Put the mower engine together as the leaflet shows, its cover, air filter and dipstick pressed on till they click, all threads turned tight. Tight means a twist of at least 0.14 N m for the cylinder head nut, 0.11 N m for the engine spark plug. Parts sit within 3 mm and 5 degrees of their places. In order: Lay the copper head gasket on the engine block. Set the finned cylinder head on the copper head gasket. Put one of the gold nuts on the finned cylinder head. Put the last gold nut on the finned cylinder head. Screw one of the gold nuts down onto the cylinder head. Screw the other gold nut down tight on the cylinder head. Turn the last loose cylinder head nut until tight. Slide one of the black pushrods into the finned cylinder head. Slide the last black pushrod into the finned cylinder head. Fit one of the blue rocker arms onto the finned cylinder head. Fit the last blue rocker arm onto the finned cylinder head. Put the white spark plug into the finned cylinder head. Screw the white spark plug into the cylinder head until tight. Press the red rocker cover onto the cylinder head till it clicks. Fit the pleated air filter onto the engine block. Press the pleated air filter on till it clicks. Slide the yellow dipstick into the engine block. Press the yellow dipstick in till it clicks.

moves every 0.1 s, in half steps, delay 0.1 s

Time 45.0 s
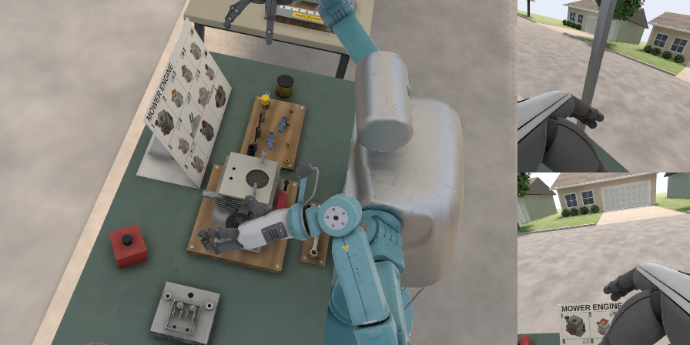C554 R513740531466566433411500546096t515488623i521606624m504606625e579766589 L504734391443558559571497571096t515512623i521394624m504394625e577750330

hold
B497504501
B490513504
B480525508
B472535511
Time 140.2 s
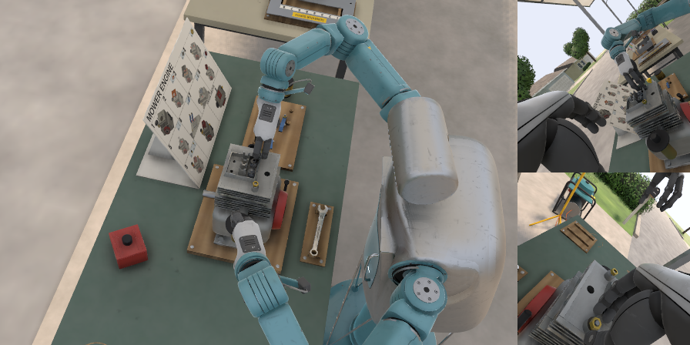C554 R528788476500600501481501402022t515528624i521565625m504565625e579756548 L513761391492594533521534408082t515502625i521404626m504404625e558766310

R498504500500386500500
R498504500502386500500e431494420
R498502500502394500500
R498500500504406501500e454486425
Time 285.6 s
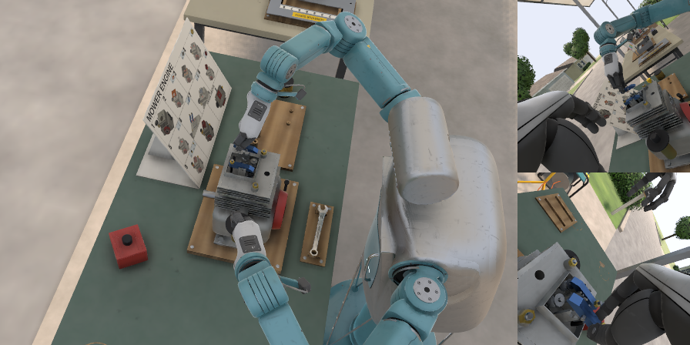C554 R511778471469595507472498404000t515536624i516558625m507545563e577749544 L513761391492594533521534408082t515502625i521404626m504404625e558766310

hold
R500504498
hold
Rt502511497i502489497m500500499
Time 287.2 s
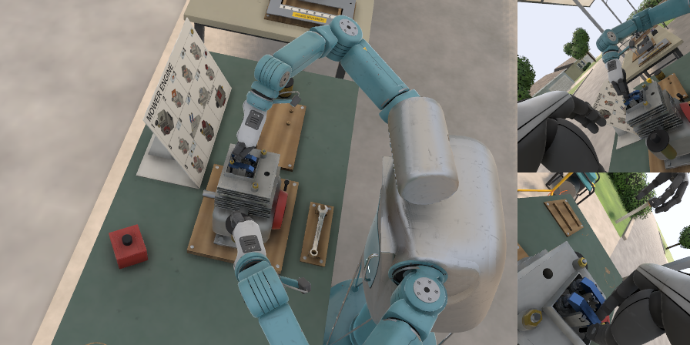C554 R511785470471595505476497403001t515536624i516558626m507545563e575752544 L514761391492594533521534408082t515502625i521404626m504404625e558766310

hold
Rt501504499i501496499
Rt500499500i500499500
Ri500501500
Rt500498500i500502500
Rt500498500
Rt500497500i499503500
Rt500496500i499504500m500500502
Rt500497500i499503499m500499506
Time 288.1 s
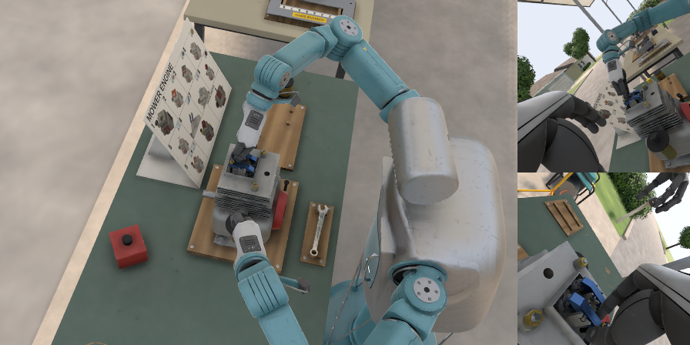C554 R511785470471596505476497403005t515533624i516561626m507545563e575752544 L514761391492594533521534408082t515502625i521404626m504404625e558766310

Rm500499504
Rm500498505
R500492500m500499504
R500476500m500499504
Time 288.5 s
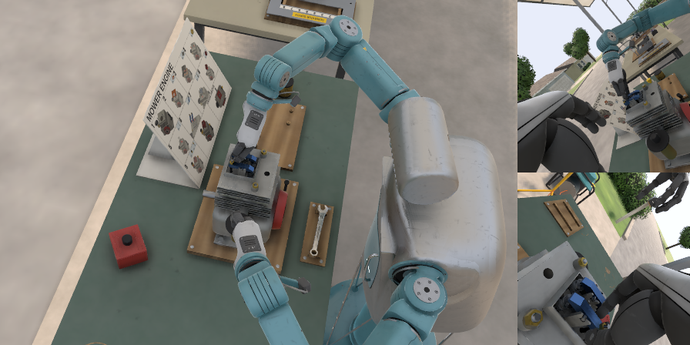C554 R511785470471596505476497403009t515530624i515564625m507543569e575752544 L514761391492594533521534408082t515502625i521404626m504404625e558766310

R500464500
R500460500500498500500m499500502
R500468500m499501502
R500484500
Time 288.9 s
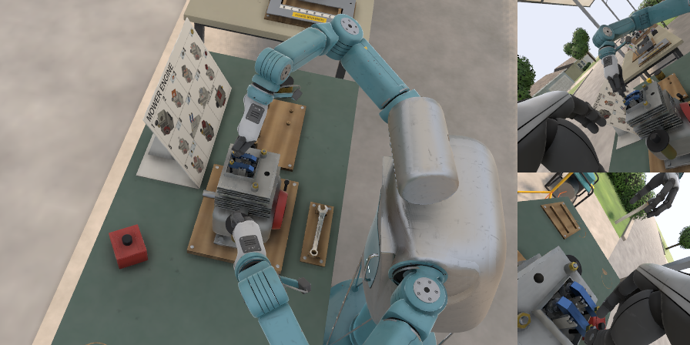C554 R511778470471596504477497403008t515530624i515564625m507542573e575749543 L514761391492594533521534408082t515502625i521404626m504404625e558766310

Rm500501501
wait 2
Rt500499500i500502501m500500501
Rt500490502i500512502m499501510
Rt500475502i502526502m498509531
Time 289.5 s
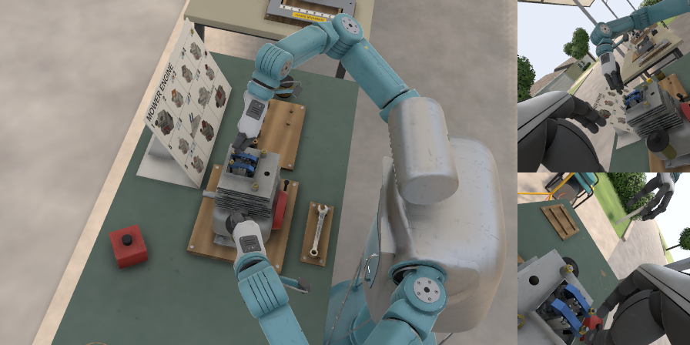C554 R511776470471596504477497403009t515530624i515565625m506543574e575749542 L514761391492594533521534408082t515502625i521404626m504404625e558766310

Rt500465500i502533499m498537547
Rt500468497i505528497m498559538
Ri505516496m500546518
Rm501528502
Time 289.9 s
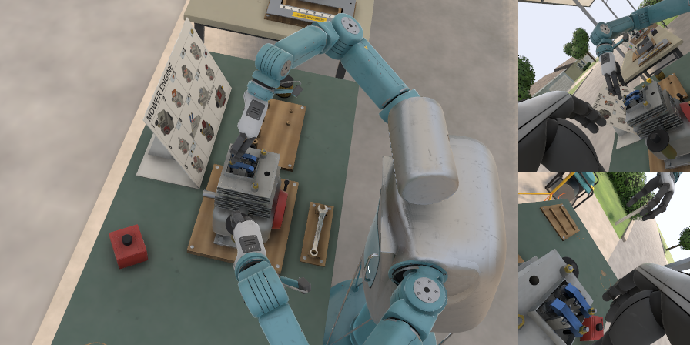C554 R511776470471596504477497403076t515496625i518599626m503576623e575749542 L514761391492594533521534408082t515502625i521404626m504404625e558766310

Rm500512499
Rm500507500
hold
hold
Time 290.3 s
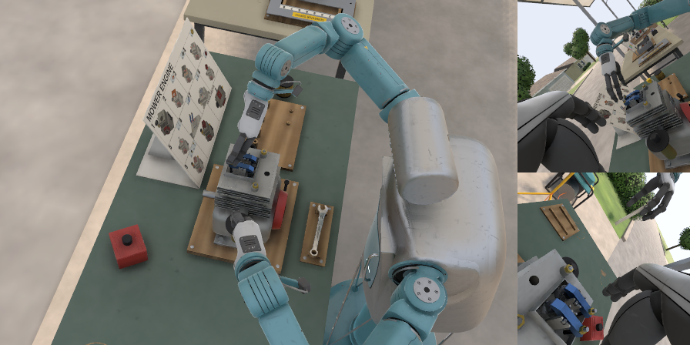C554 R511776470471596504477497403096t515488623i521602625m504605625e575749542 L514761391492594533521534408082t515502625i521404626m504404625e558766310

R501500502500502500500t500503501i500502500m500499500
R506498520498510500500t500511501i500496500m500494500
R511496542498520500500t500516501i500490500m500488500
R516500570498530500500i500488500m500488500e556500542
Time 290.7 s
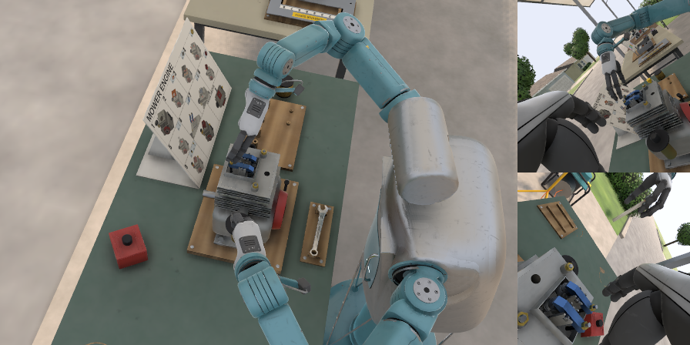C554 R512776473471596505472496404091t515495624i521599626m504603625e576749543 L513761391492594533521534409082t515502625i521404626m504404625e558766310

R522510589498540501500t500511500i500490500m500488500e570506550
R526528601495544503500t500512500i500489500m500488500e582522554
R527544603495546505500t500514500i500489500m500488500
R527554605495546505500t500512500i500489500m500488500
